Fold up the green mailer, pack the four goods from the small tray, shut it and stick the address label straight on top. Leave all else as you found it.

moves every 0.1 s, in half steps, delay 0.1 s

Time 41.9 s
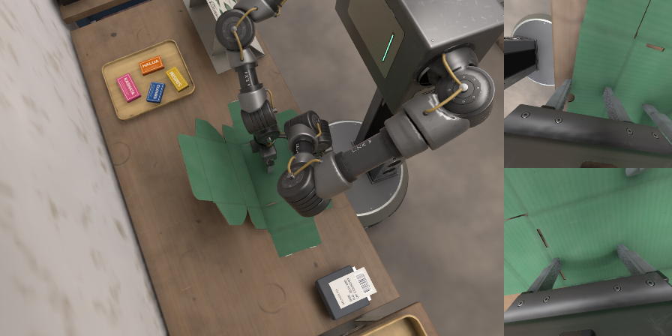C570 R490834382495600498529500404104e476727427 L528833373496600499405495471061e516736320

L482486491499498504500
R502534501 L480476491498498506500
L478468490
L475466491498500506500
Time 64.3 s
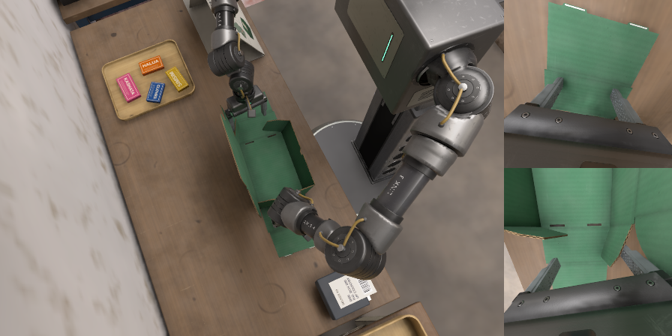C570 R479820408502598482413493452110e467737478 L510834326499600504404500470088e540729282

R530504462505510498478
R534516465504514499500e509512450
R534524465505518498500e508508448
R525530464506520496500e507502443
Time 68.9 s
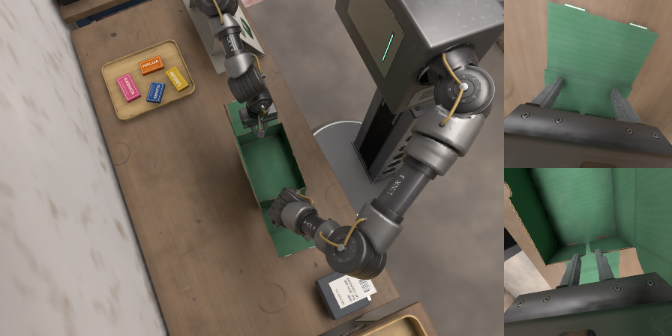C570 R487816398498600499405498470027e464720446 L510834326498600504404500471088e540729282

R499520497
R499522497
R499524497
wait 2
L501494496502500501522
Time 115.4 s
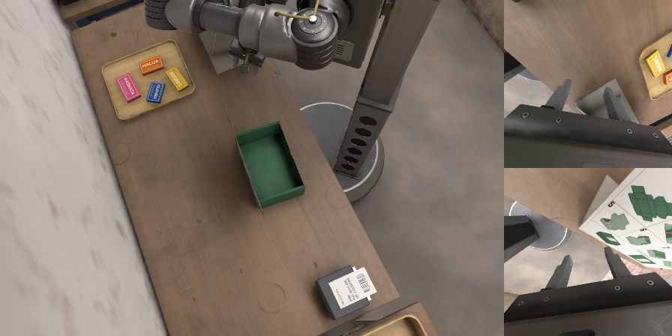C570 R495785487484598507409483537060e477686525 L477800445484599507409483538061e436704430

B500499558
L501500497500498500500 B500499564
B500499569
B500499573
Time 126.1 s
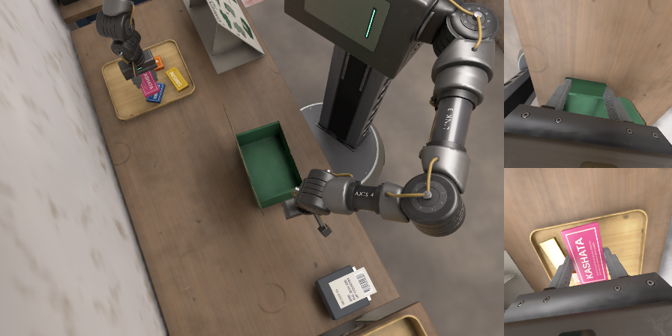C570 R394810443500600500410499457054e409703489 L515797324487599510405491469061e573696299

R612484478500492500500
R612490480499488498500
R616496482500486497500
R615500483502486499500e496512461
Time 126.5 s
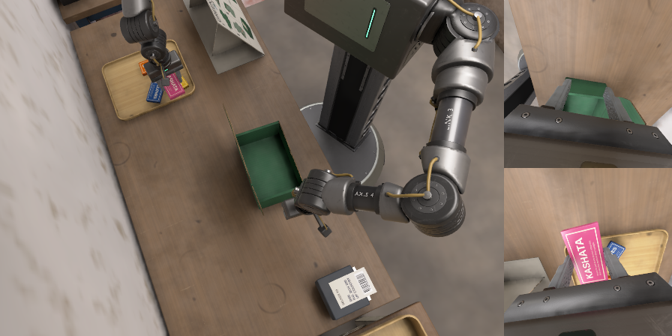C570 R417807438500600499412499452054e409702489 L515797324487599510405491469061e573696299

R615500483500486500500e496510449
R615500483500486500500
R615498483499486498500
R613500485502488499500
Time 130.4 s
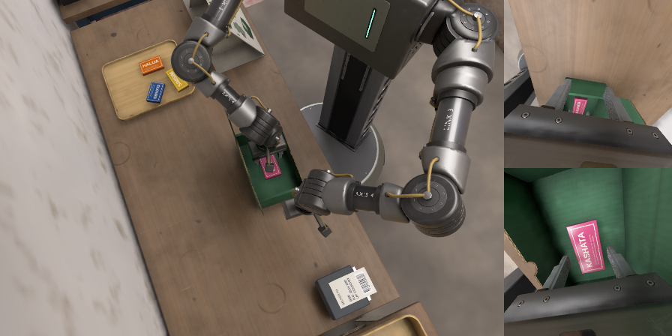C570 R494824375500600500405500469068e449724403 L515797324487599510405491469061e573696299

R500462500e495468491
R501462502
R498462504500500500493
R497464508
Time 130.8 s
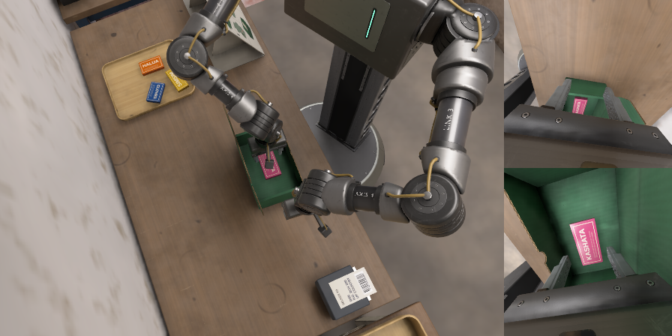C570 R494816375500600500405500469068e448718402 L515797324487599510405491469061e573696299

R493464519
R483466551
R472470584
R464476602e442484549
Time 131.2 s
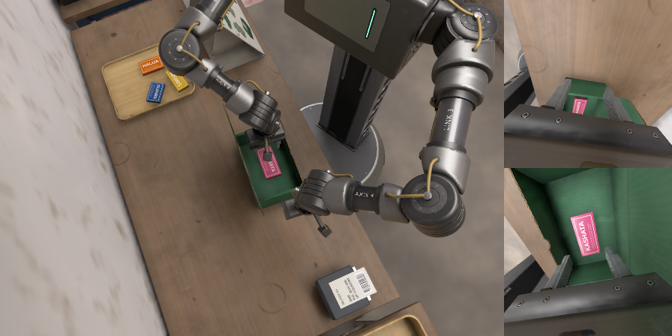C570 R492809380500600500405500469061e443714404 L515797324487599511405491469061e573696299

R462482609e442488555
R464488612e444492558
R469492611e450502561
R479502610
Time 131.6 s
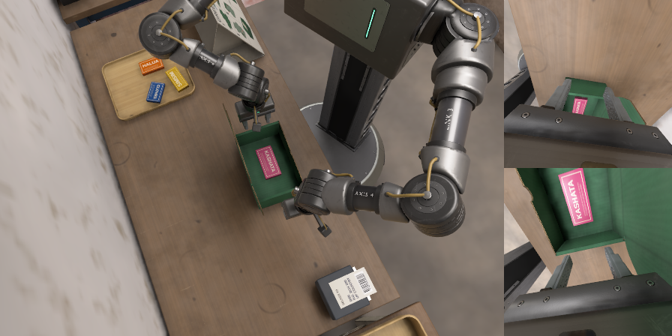C570 R485805401500600499405500469061e431711415 L515797324487599510405491469061e573696299

R482514608
R459516593500498500500
R427512575500494500500
R402506558501492502500
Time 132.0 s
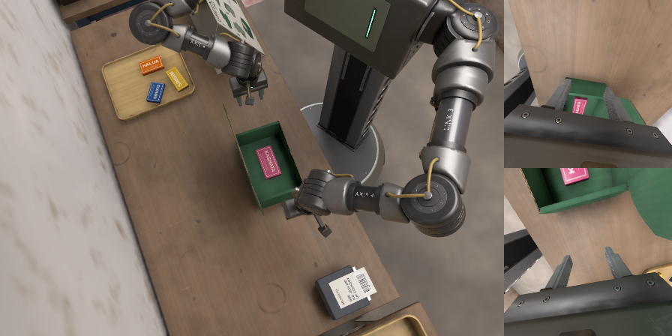C570 R479807422500600499405500469061e423716429 L515797324487599511405491469061e573696299

R394502546500492500500
R391500538500492500500e456460648
R391500538500492500500
R392500540500492500500
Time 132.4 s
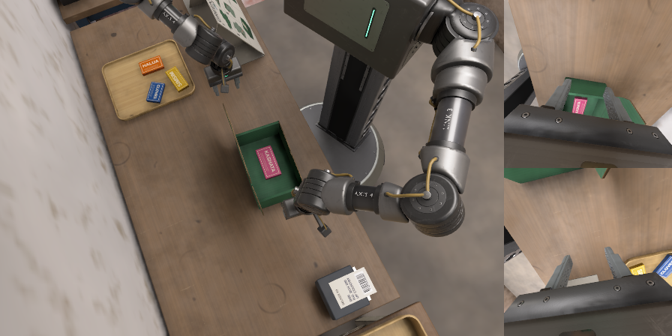C570 R459807433500600500407500464061e411711460 L514797324487599510405491469061e573696299

R393502541500492500500
R396506547500492500500
R398510553501492502500
R403518559500490503500
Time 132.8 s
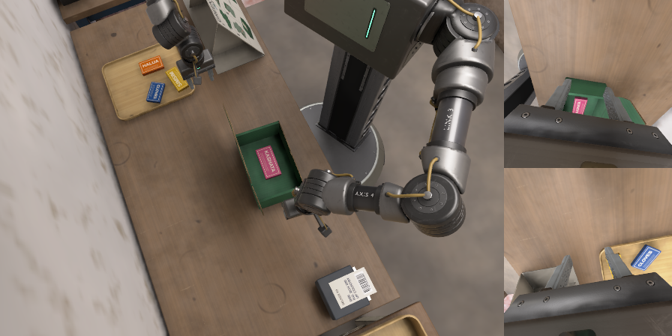C570 R437808441501600500409501459061e409705485 L515797324487599510405491469061e573696299

R408524565498490501500e515488576
R412528570500490500500
R418526567500490500500
R450516543
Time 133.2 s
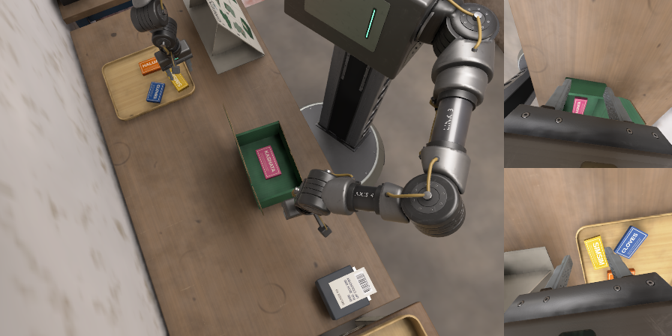C570 R420812452500600500411500454061e412703501 L515797324487599510405491469061e573696299

R480506517
hold
hold
hold
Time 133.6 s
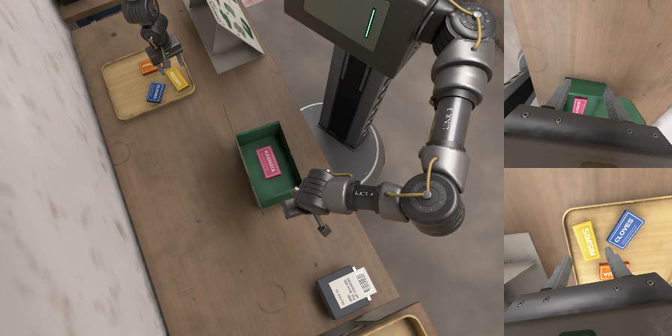C570 R411815460501600500413500450061e413703505 L515797324487599510405491469061e573696299

hold
R497534505500496500500
R497566508500492500500
R497576508501490502500
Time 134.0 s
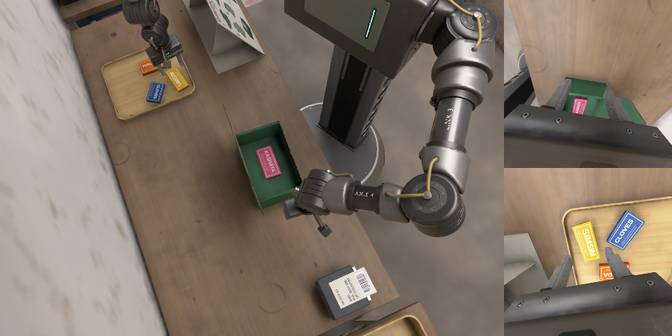C570 R411817460500600500414500450061e413704504 L515797324487599510405491469061e573696299

R498564504
R500552503
R501540502e499518480
R500522500
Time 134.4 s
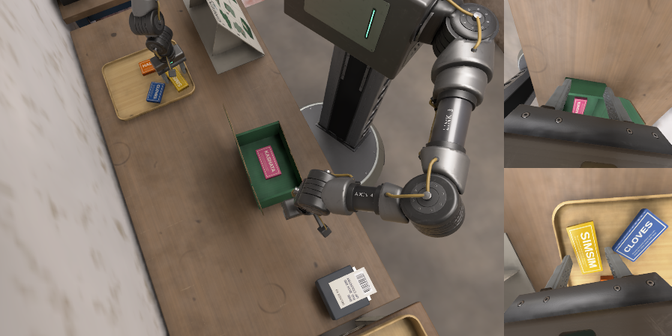C570 R410831461500600500416500446061e413711498 L515797324487599510405491469061e573696299

R500508500500498500500
hold
R501500502500500500478
R501498502
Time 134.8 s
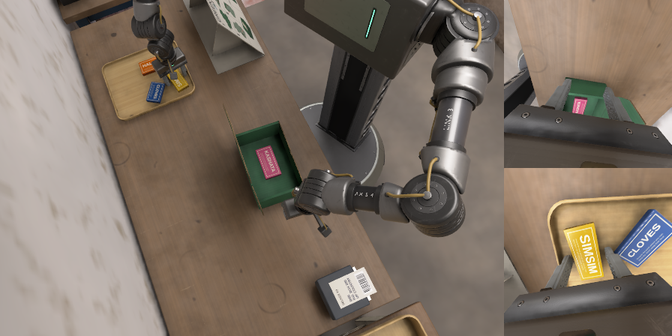C570 R410834461500600500416500445061e413713496 L515797324487599510405491469061e573696299

hold
hold
hold
hold
R500500500500500500493
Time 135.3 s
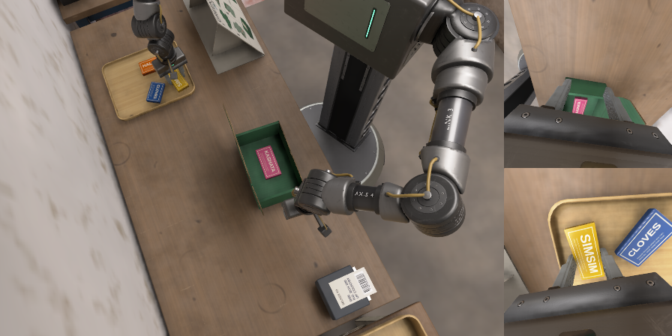C570 R410834461500600500416500446044e413713497 L515797324487599510405491469061e573696299

R500500500500500500504
R500494500
R502466499
R502440499
R500450500
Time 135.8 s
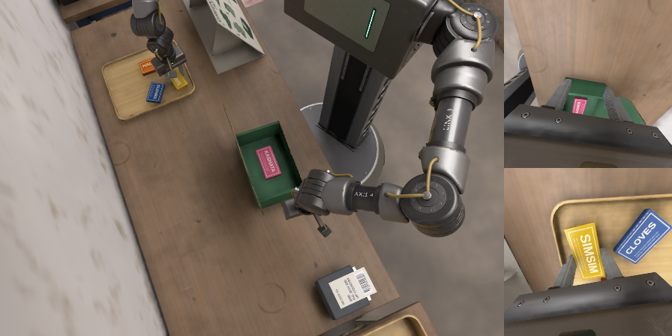C570 R411829461500600500416500446044e413711498 L515797324487599510405491469061e573696299

R500478500
hold
hold
hold
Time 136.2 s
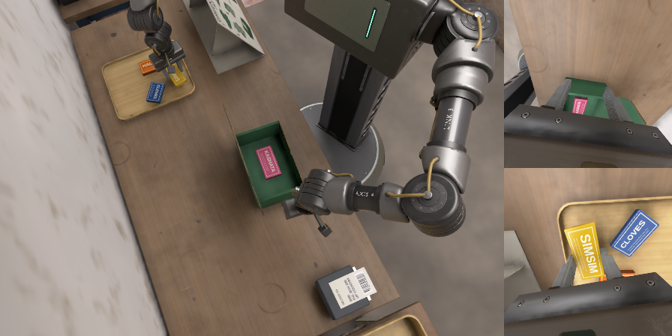C570 R411825461500600500416500446044e413708501 L515797324487599510405491469061e573696299

R523470481500502500500
R547442460500506500500
R567434440500510500500
R578444434500512500500e487488454
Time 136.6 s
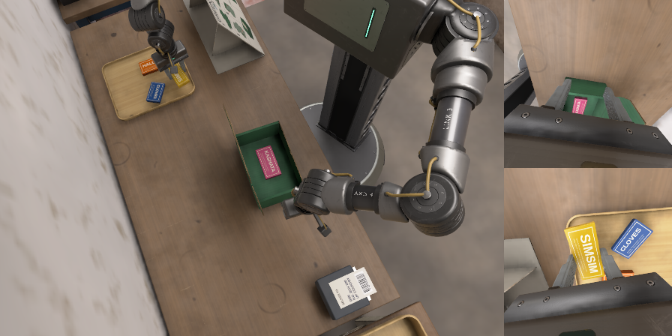C570 R416818456499600500415500448044e412706501 L515797324487599510405491469061e573696299

R586456432500512500500e484494435
R590464436499512498500e486498422
R598474442500510497500
R605482450502510499500
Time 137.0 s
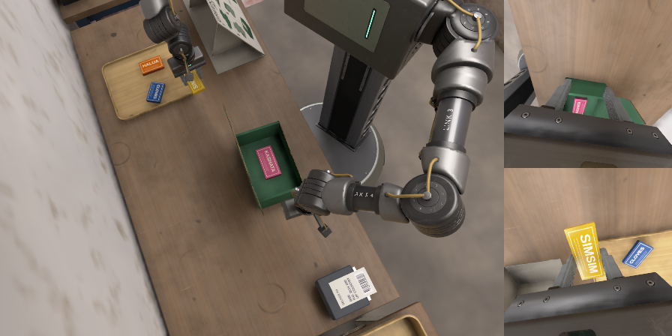C570 R434809443500600499410499456044e410704489 L515797324487599510405491469061e573696299

R610492456500510500500
R611498458500510500500
R611500460500510500500e521534361
R610500459500510500500e533530348
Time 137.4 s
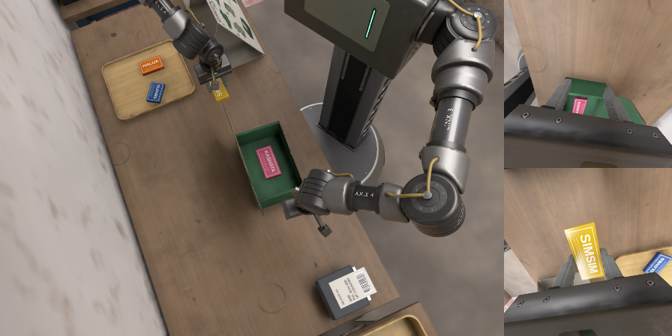C570 R456808434499600500408499462044e410710467 L515797324487599510405491469061e573696299

R612498459499510498500e552530342
R609498455500510497500e564526348
R582490435
R552482413502504499500
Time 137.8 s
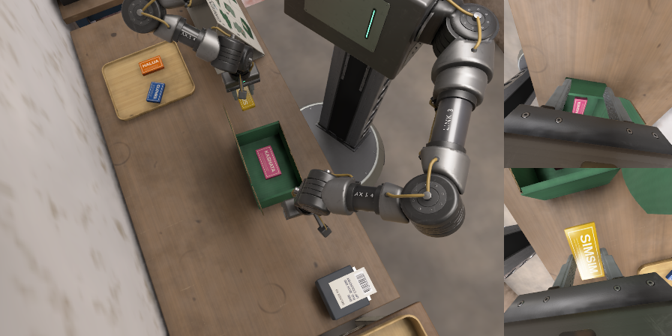C570 R477807425500600500405500468044e419716436 L515797324487599510405491469061e573696299

R532482396
R524488390500502500500
R526498389
R534504389
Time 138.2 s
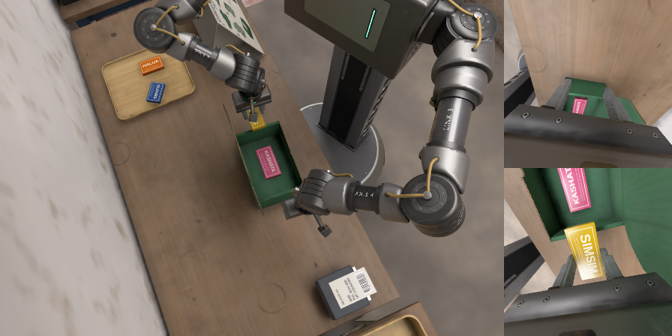C570 R484804404500600501405500469044e429712418 L515797324487599510405491469061e573696299

R540508390e559496436
R538514394
R528544416
R518576445
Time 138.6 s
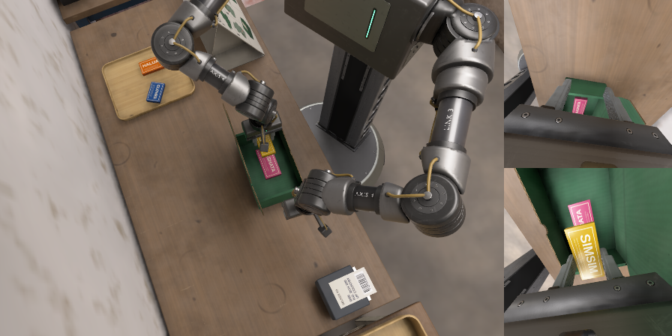C570 R492807382500600501405500469044e441711405 L515797324487599510405491469061e573696299

R508594475
R502594493e525562505
R498574501
R498550504
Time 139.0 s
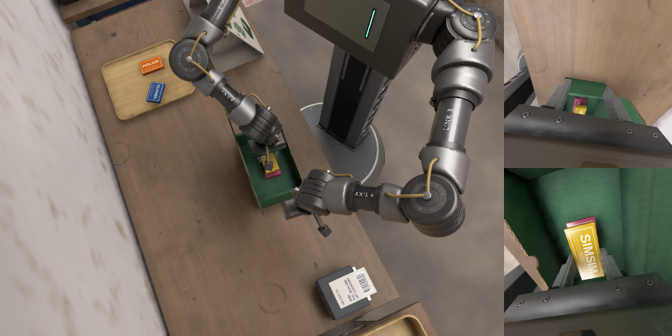C570 R493825376500600501405500469044e448723403 L515797324487599510405491469061e573696299

R500526503
hold
hold
hold
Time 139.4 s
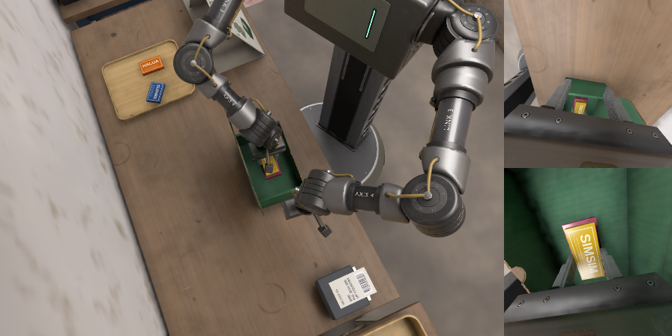C570 R493830377500600500405500469044e450728404 L515797324487599510405491469061e573696299

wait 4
R500498500500500500514
R500496500
R501484502
R501470502
